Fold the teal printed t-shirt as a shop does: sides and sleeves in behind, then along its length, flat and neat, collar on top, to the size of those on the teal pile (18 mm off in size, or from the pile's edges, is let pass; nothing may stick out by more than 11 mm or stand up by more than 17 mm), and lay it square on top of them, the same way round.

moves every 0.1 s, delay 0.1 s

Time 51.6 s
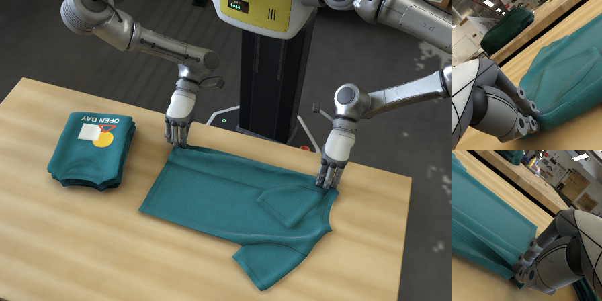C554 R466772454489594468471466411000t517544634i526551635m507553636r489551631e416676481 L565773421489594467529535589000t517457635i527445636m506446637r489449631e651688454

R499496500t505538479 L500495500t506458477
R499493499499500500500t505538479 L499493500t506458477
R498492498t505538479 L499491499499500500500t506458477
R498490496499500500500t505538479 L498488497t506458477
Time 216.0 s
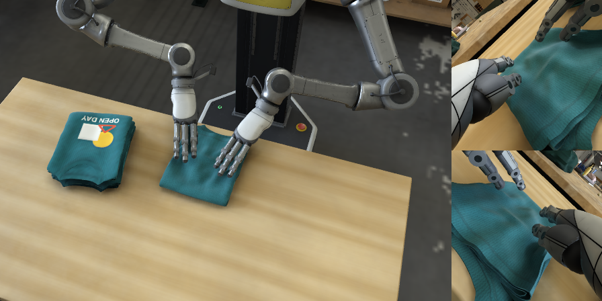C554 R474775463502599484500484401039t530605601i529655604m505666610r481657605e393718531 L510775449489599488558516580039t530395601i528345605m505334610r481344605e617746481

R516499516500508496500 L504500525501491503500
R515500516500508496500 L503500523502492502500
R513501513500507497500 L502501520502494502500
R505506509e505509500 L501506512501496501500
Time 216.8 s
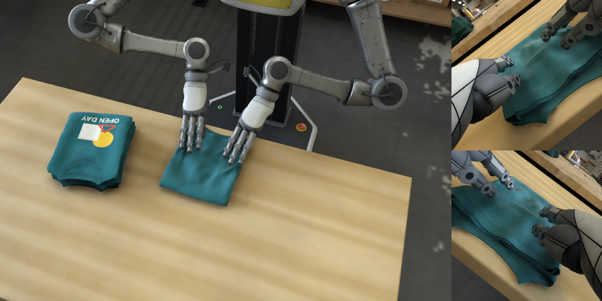C554 R479780472506598483485485402039t530605601i529655604m505666610r481657605e396728534 L511780460486598489545516588039t530395601i528345605m505334610r481344605e616756491

R497508502 L500507501
R500504501 L501504500
R500500501 L501500501
R500493501 L500493501
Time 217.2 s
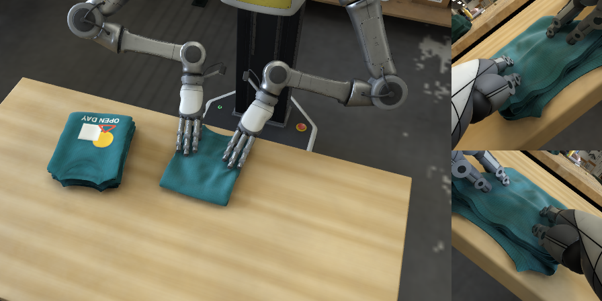C554 R478783472506598483485485402039t530605601i529655604m505666610r481657605e395728536 L511783460486598489545516588039t530395601i528345605m505334610r481344605e616756491

R500486501 L500486501
R502482502 L501482502
R504482504e499491493 L502482505
R509486511e502497494 L504487513
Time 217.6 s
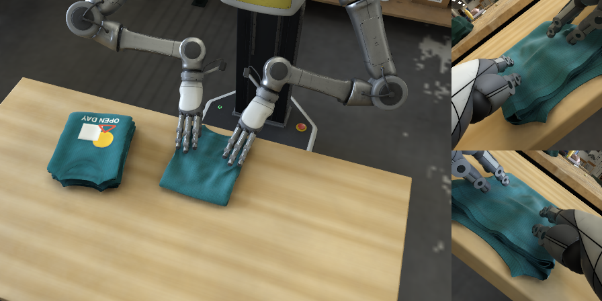C554 R478777473506598483485484402039t530605601i529655604m505666610r481657605e395726534 L511777461486598489545516588039t530395601i528345605m505334610r481344605e615755489

R513492519e506506496 L507493521
R515498523e508513498 L508498525
R514502522e509514500 L508503523
R507508516e504510504 L505508515
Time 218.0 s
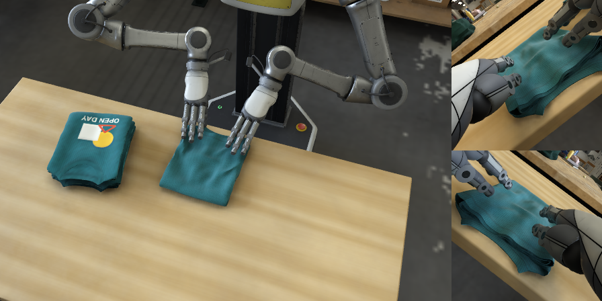C554 R483775480506598483485484402039t530605601i529655604m505666610r481657605e398730534 L514775469486598489545517588039t530395601i528345605m505334610r481344605e617757493

R499512509 L502512507
R493513505 L500513503
R490513504 L500512501
R492511503 L500510501
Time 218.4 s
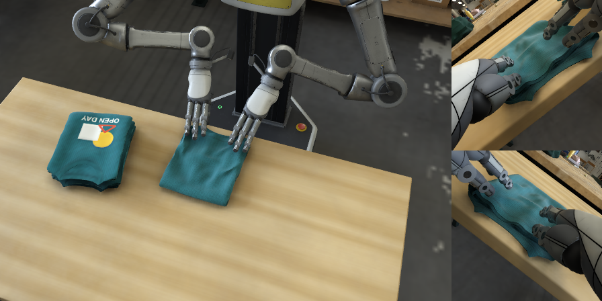C554 R482780484506598483485484402039t530605601i529655604m505666610r481657605e396732538 L515780472486598489545516588039t530395601i528345605m505334610r481344605e618759497

R497508502 L500507500
L501503500
hold
hold
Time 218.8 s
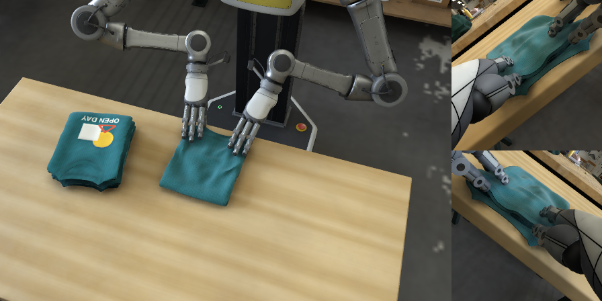C554 R481783484506598483485484402039t530605601i529655604m505666610r481657605e396733540 L515783472486598489545516588039t530395601i528345605m505334610r481344605e619759497

hold
hold
R500500499 L499500499e499497495 B499500500
R500500498 L499500498 B497500500
R499499497 L499499497 B495500500
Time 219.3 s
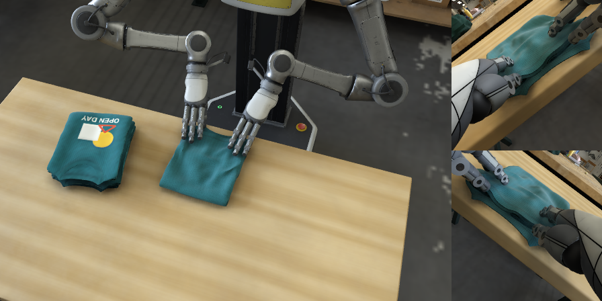C554 R481783484506598484485485402039t530605601i529655604m505666610r481657605e396733540 L515783471486598489545516588039t530395601i528345605m505334610r481344605e619758497

R498499496 L499498496 B494500500
R498499494 L498499494 B493500500
R498499493 L497500493 B492500500
R498499492e498493495 L497499492 B491500500
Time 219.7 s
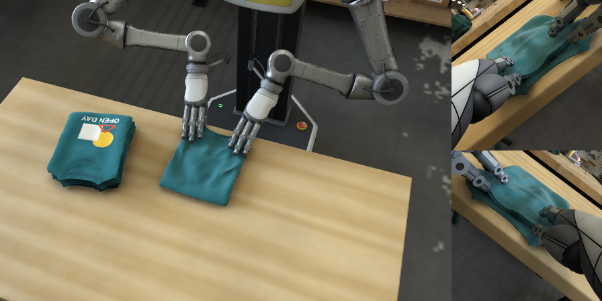C554 R481783484506598484485485402039t530605601i529655604m505666610r481657605e397731542 L515783472486598489545516588039t530395601i528345605m505334610r481344605e619758498

R497499491 L497499491 B489500500
R496499489 L497499490 B488500500
R496499489 L496499489 B487500500
R496499488 L496499487 B487500500
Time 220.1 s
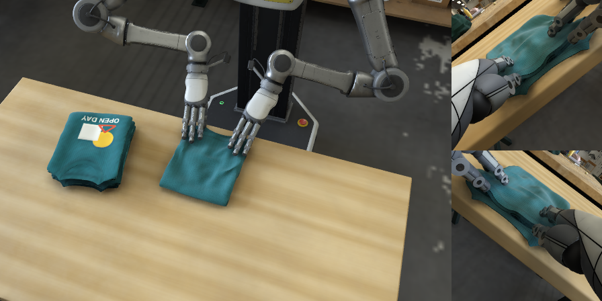C554 R481783484506598484485485402039t530605601i529655604m505666610r481657605e398729545 L515783472486598489545516588039t530395601i528345605m505334610r481344605e620756501

R496499487 L496499487 B486500500
R495499486 L496499486 B485500500
R495499486e498492494 L495499486e496494490 B484500500
R495499486 L495499486 B483500500
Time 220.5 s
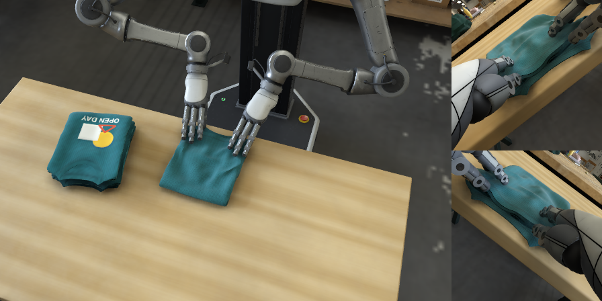C554 R480783484506598484485485402039t530605601i529655604m505666610r481657605e399726549 L515783471486598489545516588039t530395601i528345605m505334610r481344605e620755503

R495499486 L495499486 B483500500
R495499485 L495499486 B483500500
R495499485 L495499485 B483500500
R495499485 L495499485 B483500500
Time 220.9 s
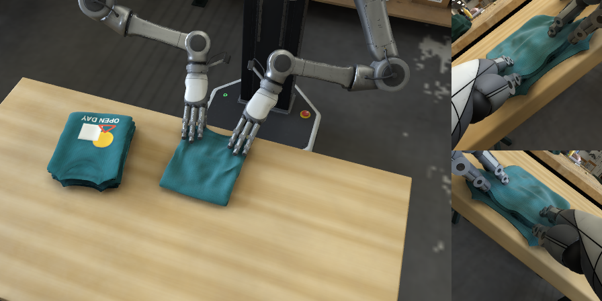C554 R480783484506598484485485402039t530605601i529655604m505666610r481657605e401724554 L515783472486599489545516588039t530395601i528345605m505334610r481344605e620753507

R495499485e500493494 L495499485 B484500500
R495499485 L495499485 B484500500
R496499486 L496499485 B484500500
R496499487 L496499486 B484500500
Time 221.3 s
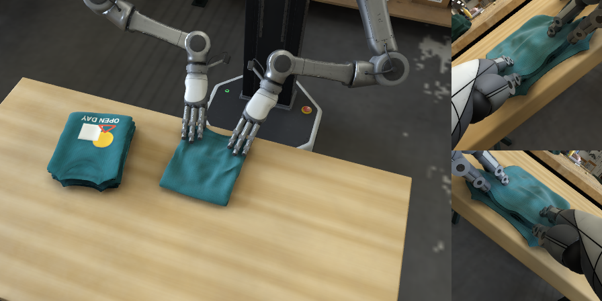C554 R481783484506598484485485402039t530605601i529655604m505666610r481657605e404722559 L515783471487599489545516588039t530395601i528345605m505334610r481344605e620751511

R496498487 L496498488e495494491 B485500500
R495499487 L496499488 B486500500
R495499488 L496499488 B487500500
R496499490 L496499489 B488500500
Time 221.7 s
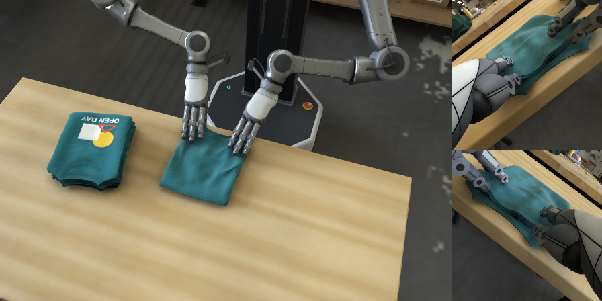C554 R481783484506598484485485402039t530605601i529655604m505666610r481657605e406721563 L515783472486598489545516588039t530395601i528345605m505334610r481344605e620749514

R497499491e501495495 L497499490 B489500500
R497499491 L498499491 B489500500
R498499492 L498499493 B491500500
R498499494 L498499495 B492500500
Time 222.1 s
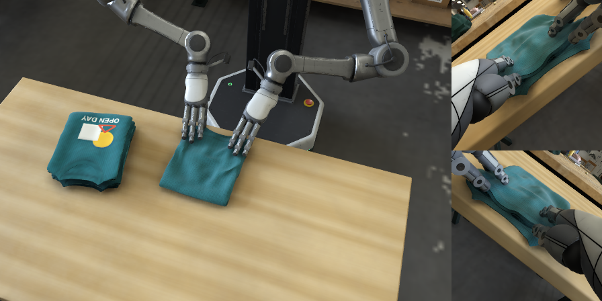C554 R481783484506598484485485402039t530605601i529655604m505666610r481657605e408719565 L515783472486598489545516588039t530395601i528345605m505334610r481344605e620748516

R498499495 L498499494 B494500500
R499499496 L498499496 B495500500
R499499498 L499499498 B496500500
R499499499 L500499499
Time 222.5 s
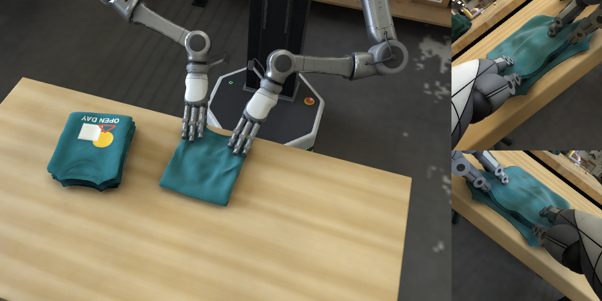C554 R481783484506598484485485402039t530605601i529655604m505666610r481657605e409719567 L515783472486598489545516588039t530395601i528345605m505334610r481344605e620748518

R500499500
hold
hold
hold
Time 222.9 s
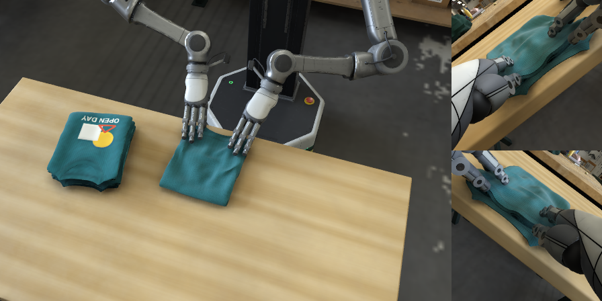C554 R481783484506598483485485402039t530605601i529655604m505666610r481657605e409719567 L515783472486598489545516588039t530395601i528345605m505334610r481344605e620748518

hold
R500500501 L500500501
R500501501 L501502501
R502501504 L501502504
R503499507 L502500507
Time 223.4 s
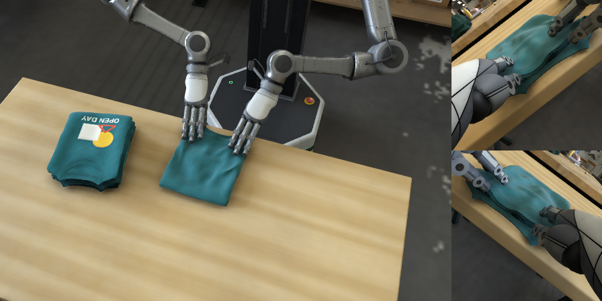C554 R481783485506598483485484402039t530605601i529655604m505666610r481657605e409720568 L515783472486598489545516588039t530395601i528345605m505334610r481344605e620748519

R503499509 L503499509
R503499511 L504499511
R504500512 L504499511
R504500511 L504499511
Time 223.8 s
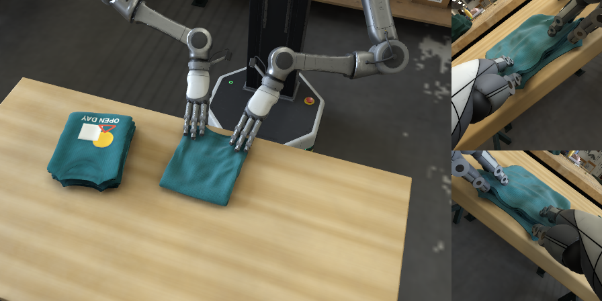C554 R482783489506598483485484402039t530605601i529655604m505666610r481657605e409721569 L517783476486598489545516588039t530395601i528345605m505334610r481344605e622750520

R504499511 L504500511
R504499511 L504500511
R503499510 L503499510
R503500508e499499500 L503499508
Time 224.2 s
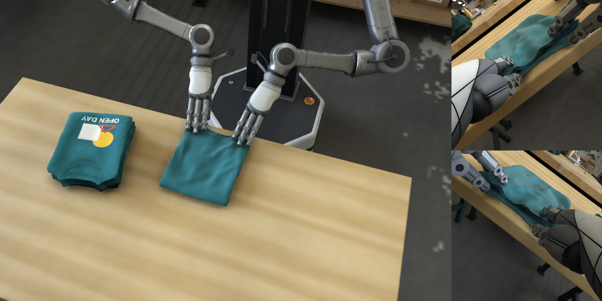C554 R484783493506598483485484402039t530605601i529655604m505666610r481657605e408722571 L518783481486598489545516588039t530395601i528345605m505334610r481344605e623751523

R502500506 L502500506
R502499504 L501500505
R501499503
hold
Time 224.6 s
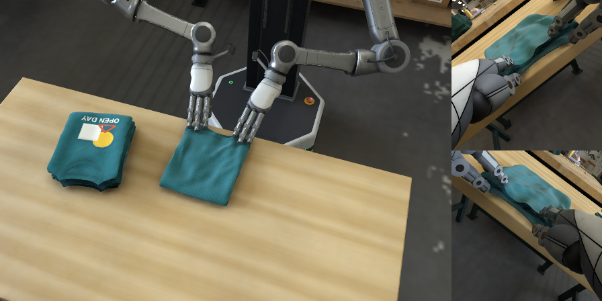C554 R484783495506598483485484402039t530605601i529655604m505666610r481657605e408722571 L518783482486598489545516588039t530395601i528345605m505334610r481344605e624752523

L501499501
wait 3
R501496501 L500496500
R501492501 L500492500
R500488500 L500488501e499493493
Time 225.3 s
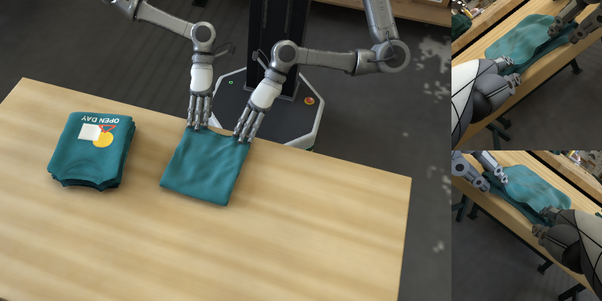C554 R484782495506598483485485402039t530605601i529655604m505666610r481657605e408722571 L518782482486598489545516588039t530395601i528345605m505334610r481344605e624751523

R500485499 L500485500
R500482499502500499500 L500482499502500500500
R499480497504501499500 L499480497504499499500
R497478492507501498500e498476488 L497478493507499498500
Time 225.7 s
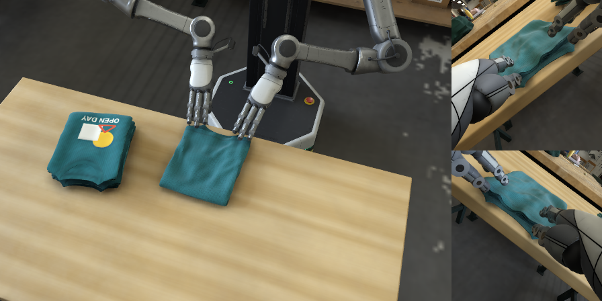C554 R484776494507599485485487402039t530605601i529655604m505666610r481657605e407717569 L518776482486599491545514588039t530395601i528345605m505334610r481344605e623748519

R496477487509501496500e499470485 L494478488510499497500
R496478482510502496500 L493478483511498497500
R495480478510502496500 L491479480511498498500
R494482475510502496500 L490482477510498498500
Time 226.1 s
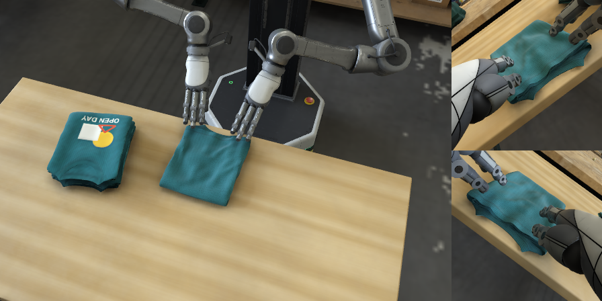C554 R483767488512599499482501402039t530605601i529655605m505666610r481657605e407705563 L516767476490599505543499590039t530395601i528345605m505334610r481344605e616740510

R493484474509502496500 L489485476510499498500
R494488475507501497500 L489488478508499498500
R495491478506501498500 L491490480506499498500
R495493482504501498500e509488487 L493493483505499499500
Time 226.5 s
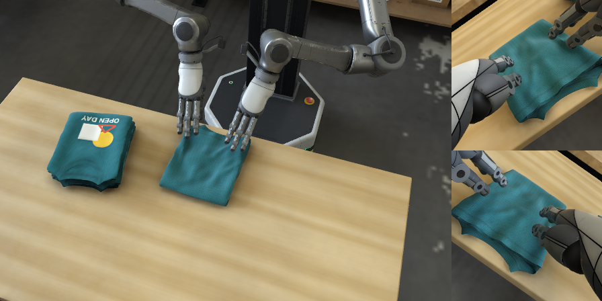C554 R480762477517598512480515403039t530605601i529655605m505666610r481657605e411697556 L511762467493598519541485590039t530395601i528345605m505334610r481344605e607732503

R496494485503501499500e508490489 L494495486504499500500
R497496489502501499500 L495497490502499500500
R498498493 L497498493501499500500
R499498496500500500500
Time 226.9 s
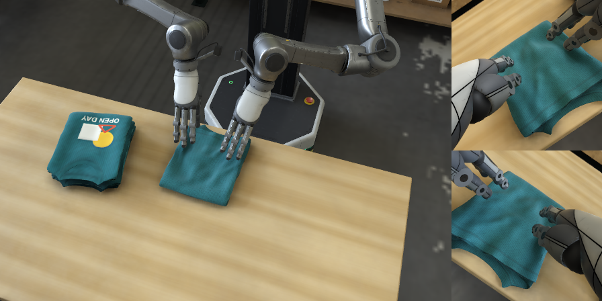C554 R479760471520597516480520404039t530605601i529655605m505666610r481657605e413694553 L509760461494597525540479589039t530395601i528345605m505334610r481344605e603730501

hold
R501499501500500500500 L500499501
hold
hold
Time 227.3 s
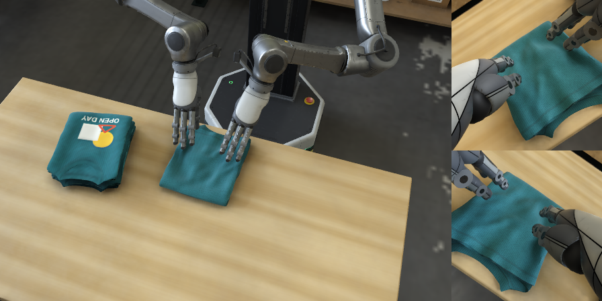C554 R478760471520597517480521404039t530605601i529655605m505666610r481657605e413694553 L509760460494597525540479589039t530395601i528345605m505334610r481344605e603730500

Lt498510510i500505506m500503503r500500501
Lt491540529i498518517m500514513r502506507
Lt484576535i498527523m501530521r504517515
Lt482596521i497534522m501538518r506527519
Lt488571505m501533512r506534518
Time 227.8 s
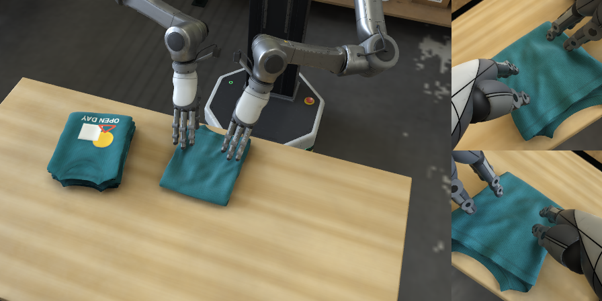C554 R478760471520597517480521404039t530605601i529655605m505666610r481657605e413694553 L508760460493597525540479589072t518451635i527368625m506358628r484356617e603730501

Lt494540496i499514507m501519505
Lt498517496m500511502r501514505
hold
hold
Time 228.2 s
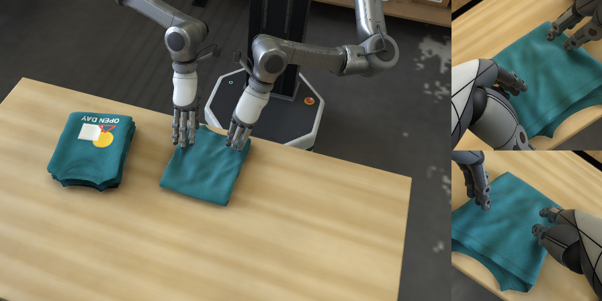C554 R478760471520597517480521404039t530605601i529655605m505666610r481657605e413694553 L508760460493597525540479589103t509508634i525388635m506386636r489386631e603730501

Rt498490509i500495506m500498502r500499501
Rt491460529i498482518m501485513r501493507
Rt484423535i497473523m501468521r504485514
Rt482404521i497466522m502464518r506469521
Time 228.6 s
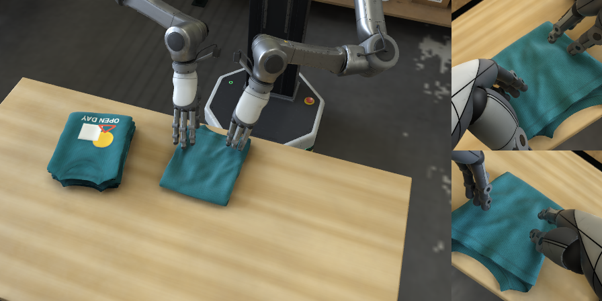C554 R478760471520597517480521404053t524580622i528643617m505655620r482652610e413694553 L508760460493597525540479589103t509510633i525388634m506387636r488387631e603730500

Rt488430505m501466511r506473515
Rt494461496i499487506m500479504r503480510
Rt498483496m500489502r501487504
hold
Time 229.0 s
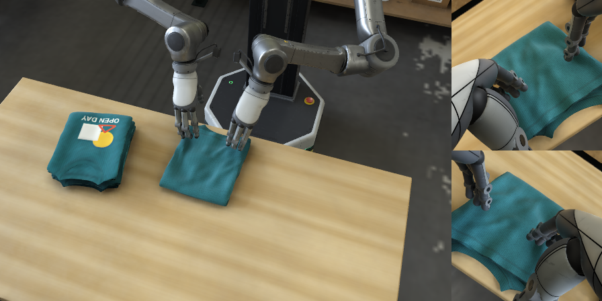C554 R478760471520597517480521404102t509495635i525613634m506615635r488620630e413694553 L508760460493597525540479589103t509510633i525388634m506387636r488387631e603730500

hold
R500503501 L501502501500501499500
R500507501 L501506501
R500512501 L500511501e500501501
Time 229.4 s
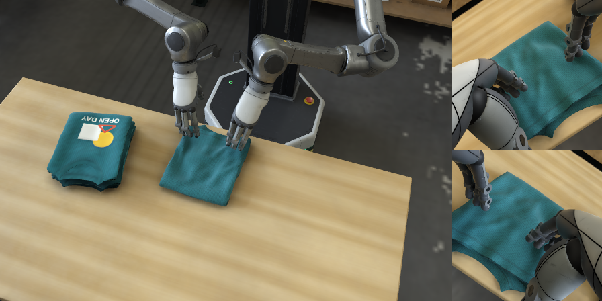C554 R478761471520597517480521404104t509490633i525613635m506613636r488614631e413695553 L509761460495597525540479589103t509510633i525388634m506387636r488387631e603730501

R500514502 L500513501
R500514502 L501513501
R500512501 L501512502
R501510501 L501509502
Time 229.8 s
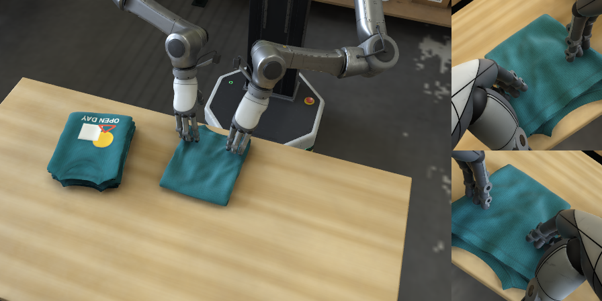C554 R478767471520597517480521404104t509490633i525613635m506613636r488614631e414699553 L509767460495597525540479589103t509510633i525388634m506387636r488387631e604732502

R501507501 L500505501
hold
R500500501 L501500501
R500499503 L501499502
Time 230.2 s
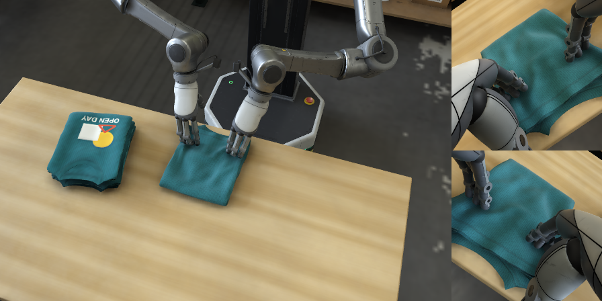C554 R478770471520597517480521404104t509490633i525613635m506613636r488614631e414700553 L509769460495597525540479589103t509510633i525388634m506387636r488387631e604732502

R501500504 L501499504m500500499
R502500505 L502499506
R503499507 L503500508
R503499510m500499500 L504499510m501500500
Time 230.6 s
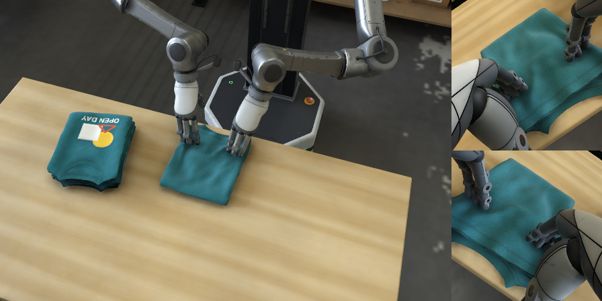C554 R479770472520597516480520404104t509490633i525613635m507614635r488614631e413701554 L509769462495597525540479589103t509510633i525388634m506387635r488387631e605733503

R503499511 L504499511
R503500510 L504499510
R504500510 L503499510
R504500509m500499500 L503499509m499500500
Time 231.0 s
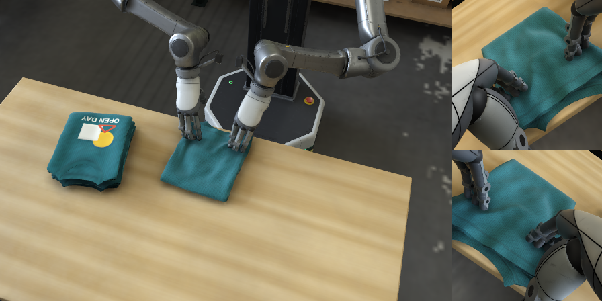C554 R480770476520597516480520404104t509490633i525613635m507613635r488614631e412701556 L511769466494597525540479589103t509510633i525388634m507387635r488387631e607735504

R503499508 L503500508
R502499505 L502500506
R501499504 L501499504
Lm500501501
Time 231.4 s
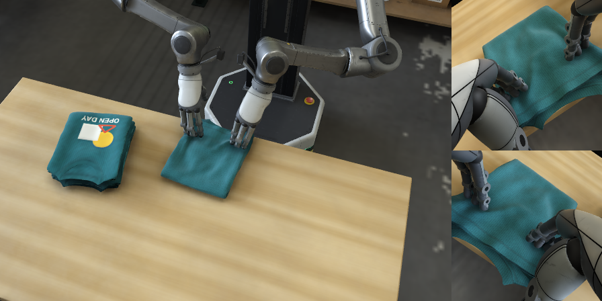C554 R481770479520597516480520404104t509490633i525613635m507613635r488614631e411702556 L511769469494597525540479589103t509510633i525388634m506387635r488387631e608735505

Rm499498500
hold
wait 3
R501500501 L500501501
R501501501m500500501 L500502501500499500500
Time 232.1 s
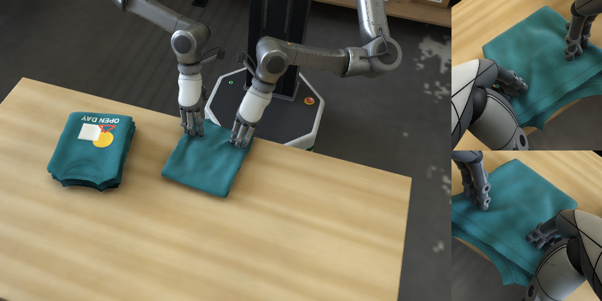C554 R481770479520597517480521404104t509490633i525613635m506612635r488614631e411702556 L511769469495597525540479589103t509510633i525388634m506387636r488387631e608735505

L501502502m501501500
R501500503501500500500m501500500 L502500504
R502500505m501500500 L502500505
R503500506 L502500507m500501500
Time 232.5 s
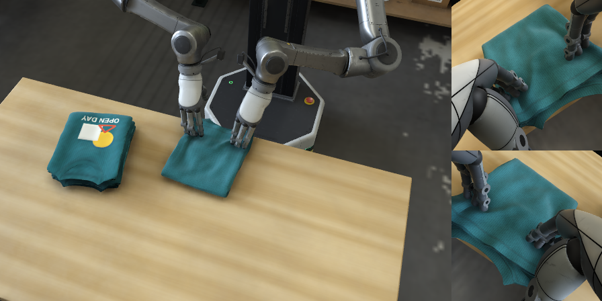C554 R481770479519597517480521404104t509490633i525613635m507613635r488614631e411702557 L512770470494597525539479590103t509510633i525388634m507387635r488387631e608736505

R503500508e499500501 L503500510
R503500510e499497500 L504499512
R504500511e499499501 L504499512m499501500
R504499511m500498500 L504499512
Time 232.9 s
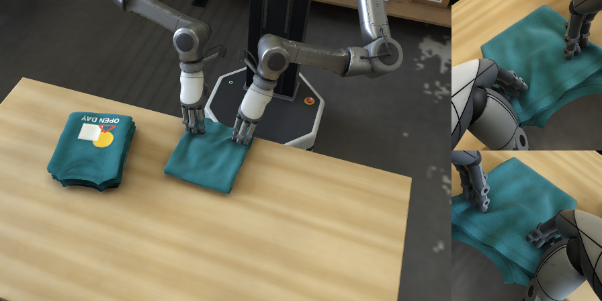C554 R482770482519597517480521404104t509490633i525613635m507613635r488614631e410701557 L513770474494597525539479590103t509510633i525388634m507387635r488387631e610738507

R504500511 L504500512
R503500510 L504500512m500501500
R503500509m499499501 L504500510
R503500508 L503500508
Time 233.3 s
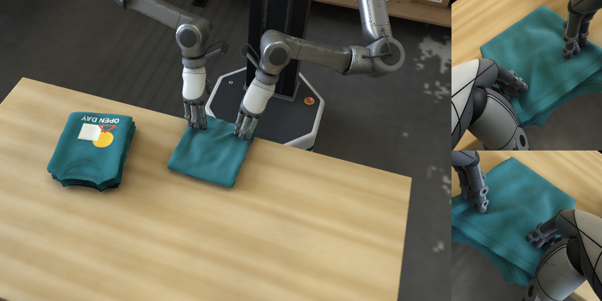C554 R484770487519597517480521404104t509490633i525613635m507613635r488614631e409702559 L515770478494597525539479590103t509510633i525388634m506387635r488387631e612739508

R502500506 L502500506
R501500504 L501499505
R501500502m500498500
hold
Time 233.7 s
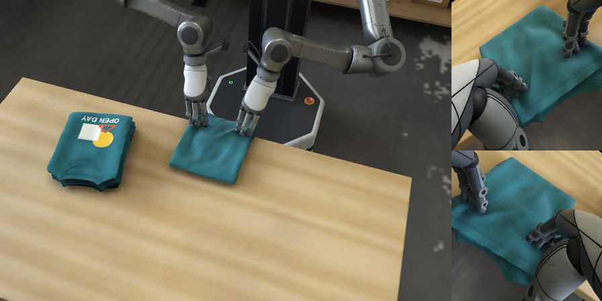C554 R484770488519597517480521404104t509490633i525613635m506613636r488614631e409702559 L515770480494597525539479590103t509510633i525388634m507387635r488387631e613739509

hold
Lm500502501
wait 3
R500496501 L501496501
R500492501 L501492501
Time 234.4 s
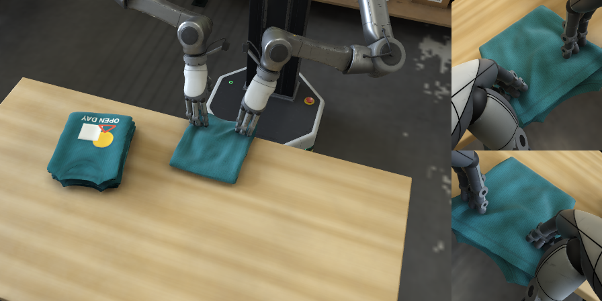C554 R484769488519597517480521404104t509490633i525613635m506612635r488614631e409702559 L515769480494597525539479589103t509510633i525388634m507388636r488387631e613739509

R500488501 L500488501
R501485501499500500500m500501500 L500485501500500501500m500499499
R501489503496501501500m500501500 L501489502497500502500
R502495505492501501500 L502496504493500504500
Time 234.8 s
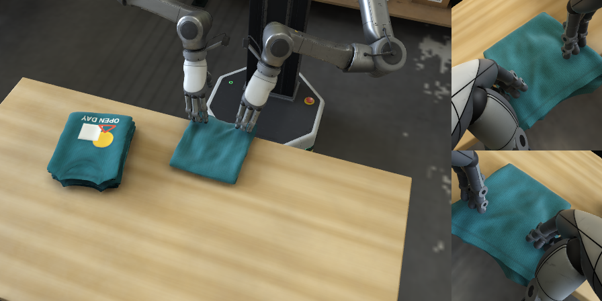C554 R484765489519597515479519404104t509490633i525613635m506612635r488614631e408700560 L515765480493597523540481590103t509510633i525388634m507388635r488387631e613738508

R502500508490501502500 L503501506491499505500
R503502511488501502500 L503501509489499506500
R505503513487501501500 L503502511489499506500e513512513
R505504514487501501500e497519512 L504503511489499506500e513513514
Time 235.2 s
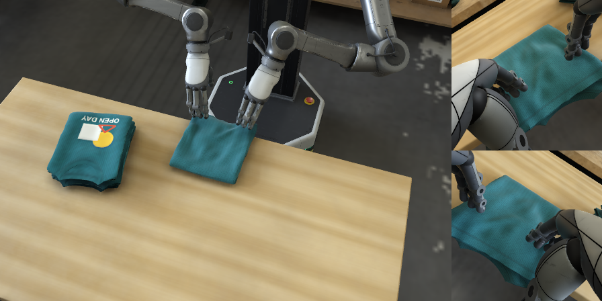C554 R485765492517599497477501403104t509490633i525613635m506612636r488614631e406707565 L516765483485598508539498592103t509510633i525388634m507388635r488387631e618743513

R505504514488501502500e499519511 L504504511489499506500e513515517
R505504513488501502500e501522512 L503504511489499507500e512516519
R505505511487501502500e501524512 L503504510489499507500
R504505510487501502500 L503505509489499506500
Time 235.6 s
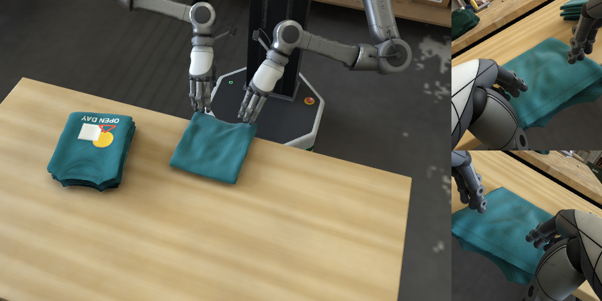C554 R487767496514597479476483405104t509490633i525613635m506612636r488614631e406716570 L517767486475597491537518591103t509510633i525388634m507387635r488387631e623749521

R504506509487500502500 L503507508488499506500
R504507509487500502500 L503507508488500506500
R504508508487500503500 L503508509489500506500
R503508508487500503500 L502508508489500506500
